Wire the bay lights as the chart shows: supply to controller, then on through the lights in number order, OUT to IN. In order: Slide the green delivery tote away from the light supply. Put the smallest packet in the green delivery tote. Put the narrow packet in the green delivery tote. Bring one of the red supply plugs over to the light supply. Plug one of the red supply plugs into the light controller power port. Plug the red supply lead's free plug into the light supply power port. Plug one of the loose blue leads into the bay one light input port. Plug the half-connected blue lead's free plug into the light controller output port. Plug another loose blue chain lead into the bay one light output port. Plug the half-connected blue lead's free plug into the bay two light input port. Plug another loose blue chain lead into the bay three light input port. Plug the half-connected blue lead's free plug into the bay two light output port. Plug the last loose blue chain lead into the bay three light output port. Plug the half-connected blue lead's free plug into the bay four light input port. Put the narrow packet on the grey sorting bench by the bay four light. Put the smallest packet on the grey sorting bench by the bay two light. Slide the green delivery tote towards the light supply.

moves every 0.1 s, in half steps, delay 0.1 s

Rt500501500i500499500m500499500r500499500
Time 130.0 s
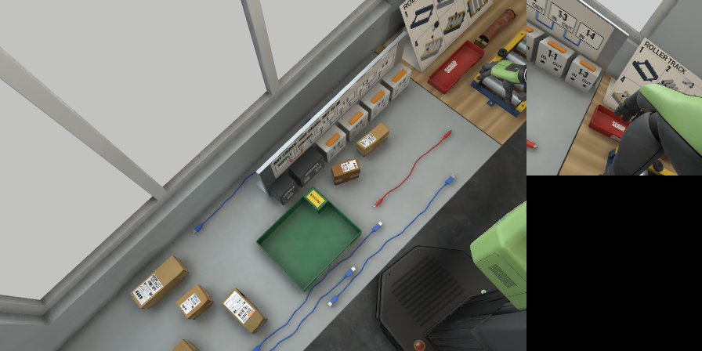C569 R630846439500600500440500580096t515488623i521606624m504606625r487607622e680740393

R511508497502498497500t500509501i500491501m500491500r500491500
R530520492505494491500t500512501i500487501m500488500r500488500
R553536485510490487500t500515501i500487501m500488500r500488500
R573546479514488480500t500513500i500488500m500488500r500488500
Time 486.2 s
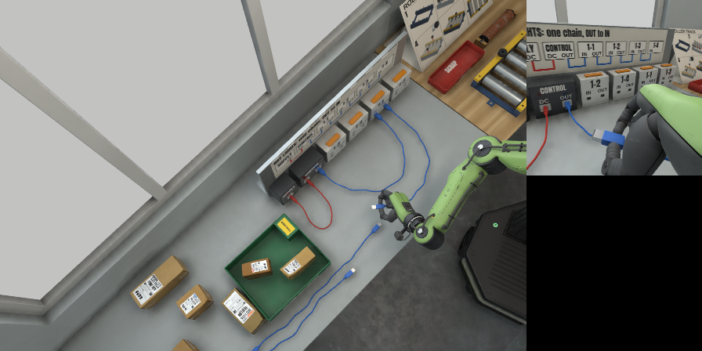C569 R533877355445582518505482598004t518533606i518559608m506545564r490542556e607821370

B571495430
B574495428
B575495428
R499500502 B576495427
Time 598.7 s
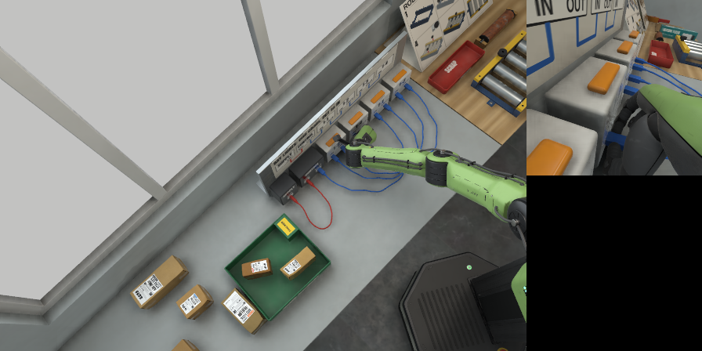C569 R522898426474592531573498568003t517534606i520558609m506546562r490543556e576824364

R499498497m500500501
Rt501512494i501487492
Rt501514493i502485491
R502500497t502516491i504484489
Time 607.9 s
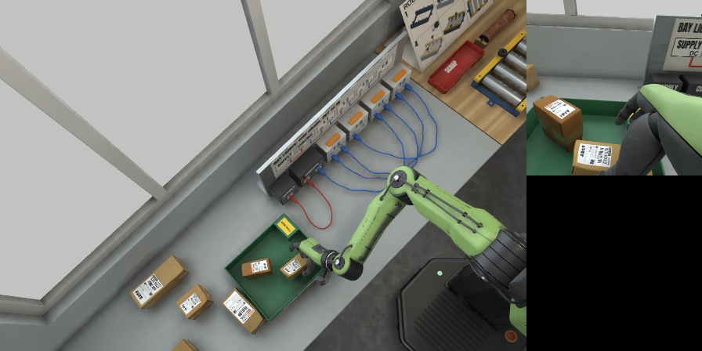C569 R468874310452585479453495588049t515503624i515590626m506544574r490540566e549812350

hold
hold
R477514496498492499500
R453528493498484499500
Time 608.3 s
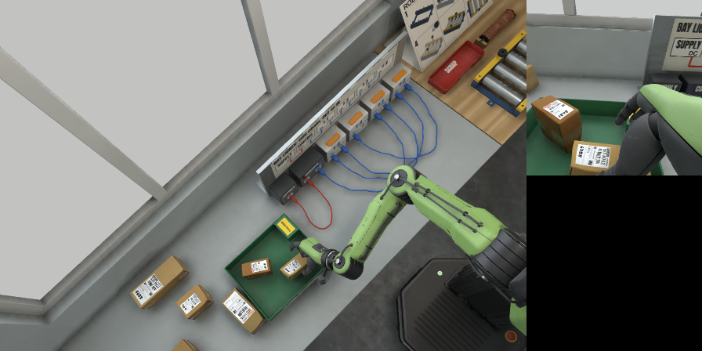C569 R466875310453585478451495587049t515503624i515590626m506544574r490540566e549813349

R433540491498480499500
R427544489497478501500
R436536490497482501500
R453526493
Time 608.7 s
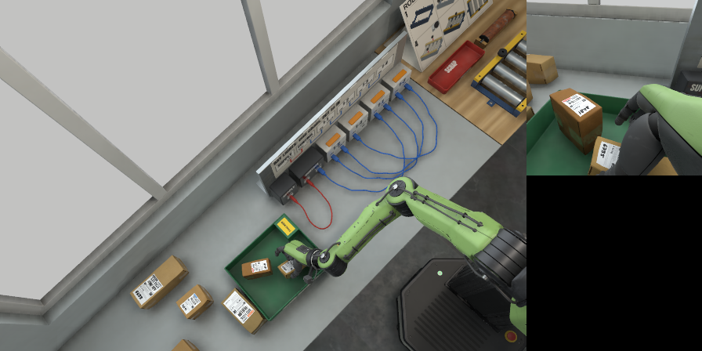C569 R453884307457585470439497579050t515502624i515590626m506544574r490540566e547820341

R467516497
R476512497
R487508499500500500500
Rr500500502
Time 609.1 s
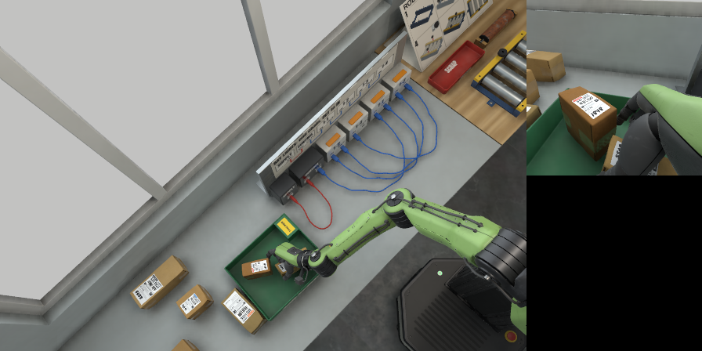C569 R448886307458586470438497579051t515501624i514591626m506544574r490540564e545823335

R496506500
R496506500497500501500t500502501i501500500r500500503
Rr500500504
Rt500503501
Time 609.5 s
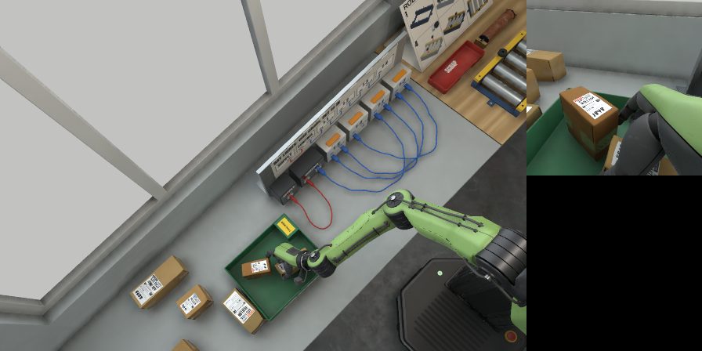C569 R448886306458585470438497578051t515502625i515591626m506544574r490540564e545823335

Rr500500504
Rt500499500i500497500r500500503
Rt500498500i500496500r500500502
Ri500496500
R496504502t500498500i500496500
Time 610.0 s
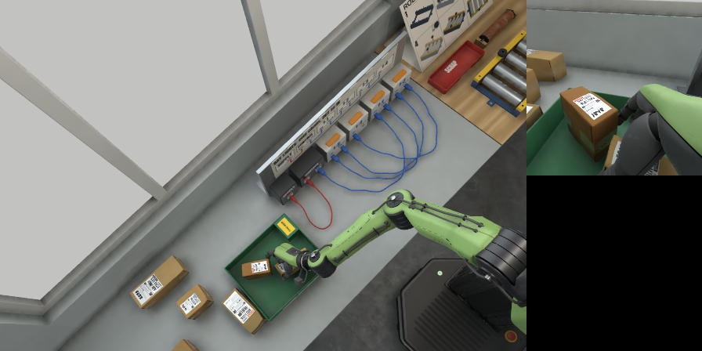C569 R448886306458586470438497578051t515500625i515588626m506544574r490540564e545824335

Rt500498500i500496500
Ri500496500
Rt500498500i500496500
R498504503i500495500
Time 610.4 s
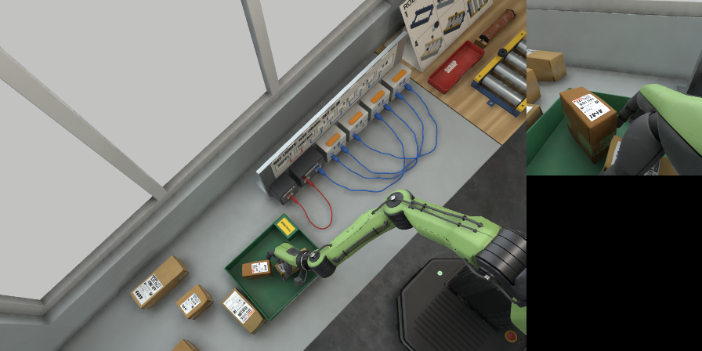C569 R448886306458586470438497578051t515498625i515584626m506544574r490540564e545823335

Ri500495500
Rt500499500i500495500
Rt500499500i500495500
Rt500499500i500495500
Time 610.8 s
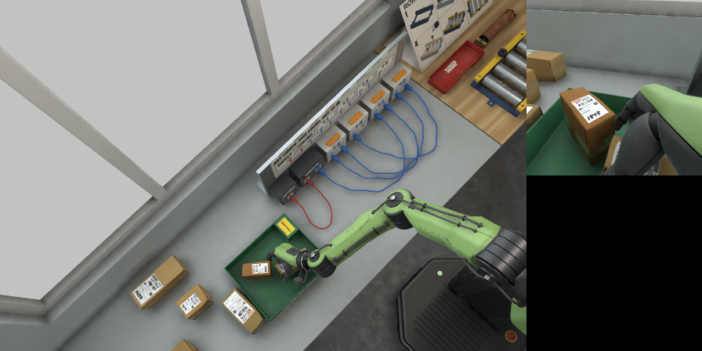C569 R448886306458585470438497578050t515496625i515579626m506544574r490540564e545823335

Rt500499500i500495500
Ri500494500
Rt500499500i500494500
Ri500494500
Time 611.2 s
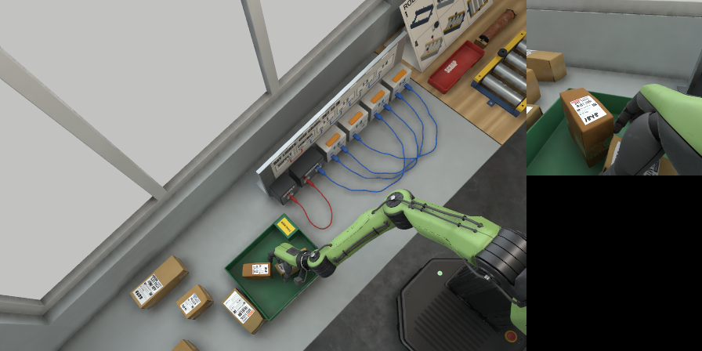C569 R448886306458585470438497579048t515495625i515573626m506544574r490540564e545823335

Rt500499500i500494500
Ri500494500
Rt500499500i500493500
Ri500493500
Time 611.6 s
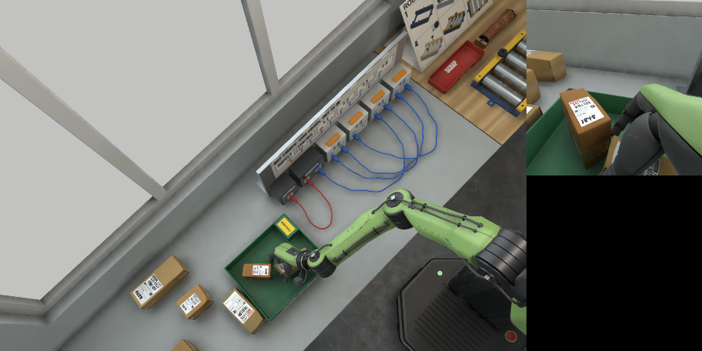C569 R448886306458585470438497579046t515494625i515566626m506544574r490540564e545823335

Rt501499500i501493500
Rt500499500i501492500
Rt500509502i502489497m500500499r500500501
Rt500520503i503481492m500500497r500501499
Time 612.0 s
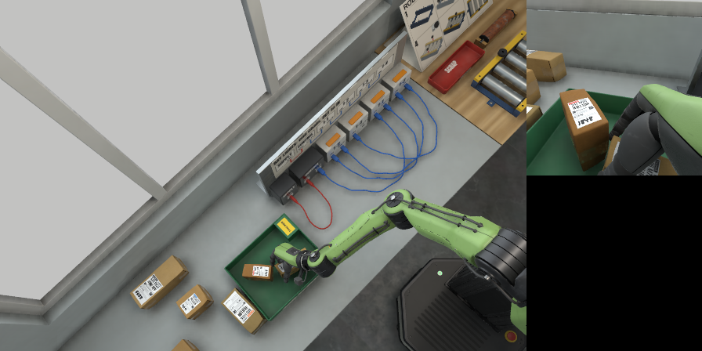C569 R448886306458585470438497579045t515492624i516560627m506544574r490540564e545823336

Rt501529503i505475487r500500497
R499504502t500525502m500500497r500500497
Rm500500497r500500497
Rt500521501i504477489m500500497r500501497
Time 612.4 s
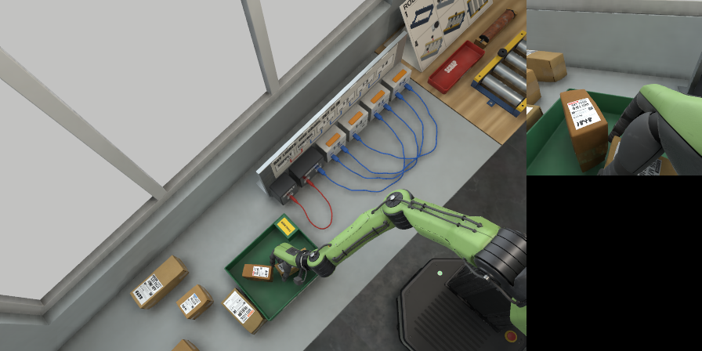C569 R447886306458585469438497578024t516506627i518547621m507544571r490541560e545823335

R500502504t500514500i501495498m500500497r500501497
R501490505499502502500m500500497
R501472505500502504500t500512499i500496499m500500497r500501498
R503446507502500508500m500500497
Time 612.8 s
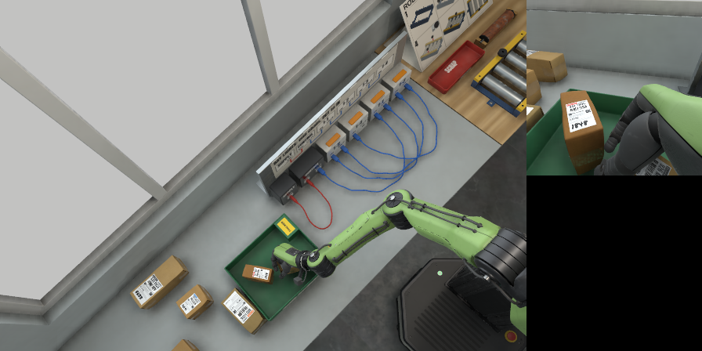C569 R448885307457585469438497579007t516519627i520538617m507544567r490542557e545822337

R507426511508498510500t501521491i502488496m500500497
R521410524517498510500i501493499m500501498
R529410538524498510500t501516493i501494498m500501498
R531440565524504507500t500502501i497517508m500499511r500497510
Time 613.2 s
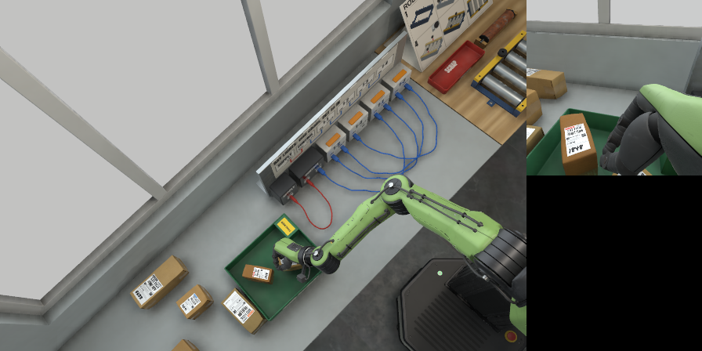C569 R450869311451584476438486577000t515526623i520533618m507544563r490543556e543807349

R529476587521510503500t500508501
R530500595518512501500t501508501
R529506585516512500500t501508500
R527506565513510501500t500507500
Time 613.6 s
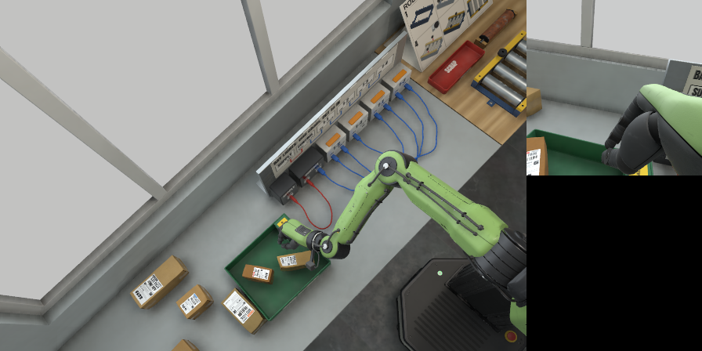C569 R456864328448585491443473578000t515533625i517548625m507543574r490540566e539788356

R520504545509508501500t500506500
R512504523t500506500
Rt500505498i500498499
Rt501509497i501493498m500500498r500500499
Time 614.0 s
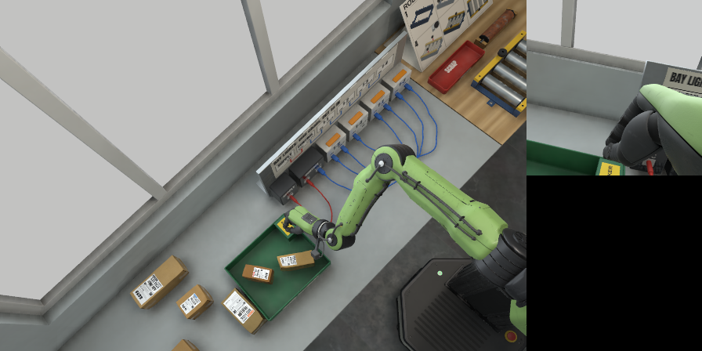C569 R460865336447585498447469579000t515538625i517550625m507543574r490540566e537784356

Rt501508497i501495498r500500498
Rt502516495i502488495m500500497r500500497
Rt503527488i505476487m500500497r500500497
Ri505476488m500500497r500500497
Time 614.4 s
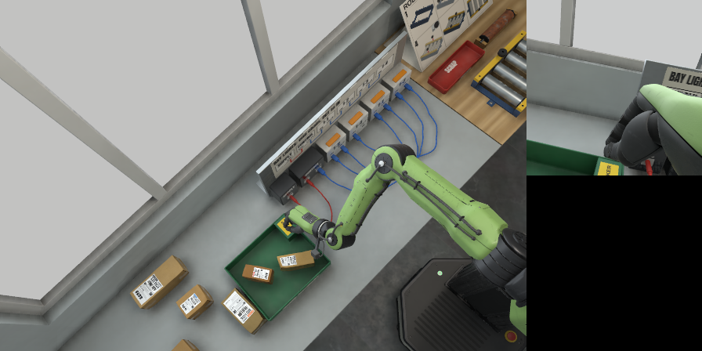C569 R460865336447585498447469579000t514540624i517550625m507543572r490540563e537784356

Rm500500497r500500497
Ri505476488m500500497r500500497
Rt505524489m500500497r500501497
Rm500500497r500501497
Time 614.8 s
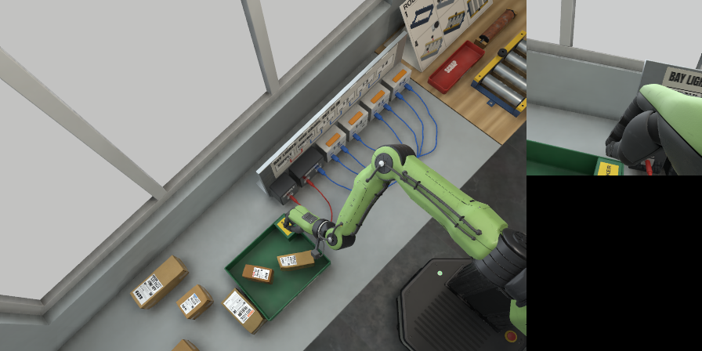C569 R460865336448585498447469579000t513541624i517549625m507543568r490540560e537784356

Rt505522490i504478489m500500497
Rt505522491i504479490m500501498r500501498
Rt505523490i504478489m500501498
Rt505522490m500501499r500501499
Rt505521491i504479490
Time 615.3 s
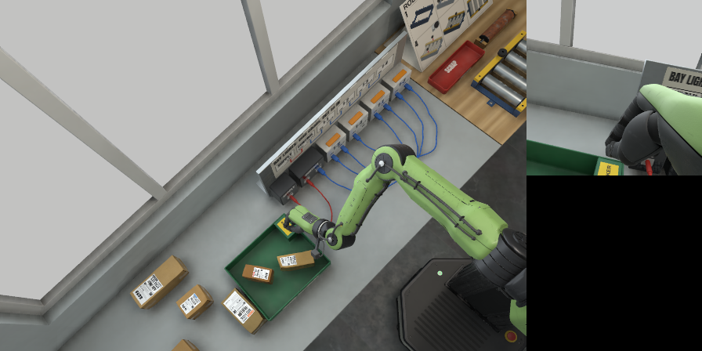C569 R460865336448585498447469579000t513541624i517549625m507545563r490543556e537784356

Rt505523490i504478489
Rt505522490
hold
Rt505523490
Ri505477488
hold
Rt505525489i505476488
R500500500503504499500t505521491i504481490r500500501
R497504501504508498500t503500499i500502500m500499504r500499504
R496512502505514496500t502473502i498530502m500500506r500497507
R492518502508520491500t502463501i497540501m500500506r500498507
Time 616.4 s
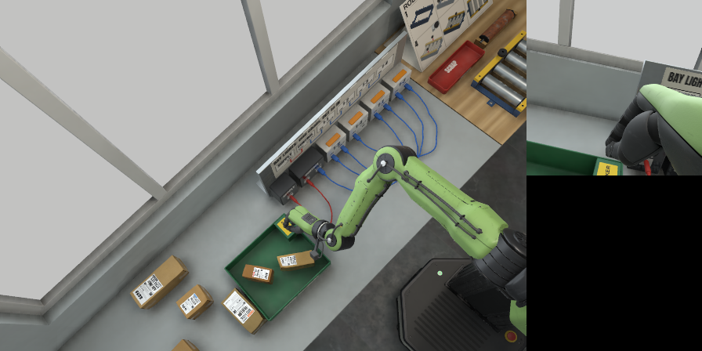C569 R459866337448586501449468580000t514539624i517551625m507544566r490542559e541792356

R489522498511524486500i499533500m500500503r500499506
R487522495511526478500i500516498m500499505
R489518491510526476500t500494499
R491516488507524472500
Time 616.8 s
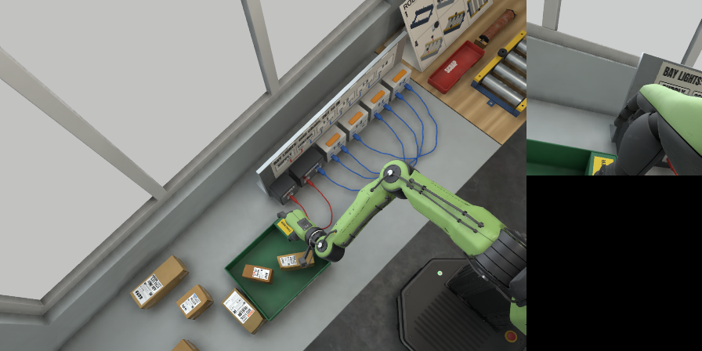C569 R457871337461591515460468586047t515504625i515589626m507543572r490540566e543811346

R493512489506522471500i500501500
R494508490504522470500
R497504489502520469500
R501502487500518469500
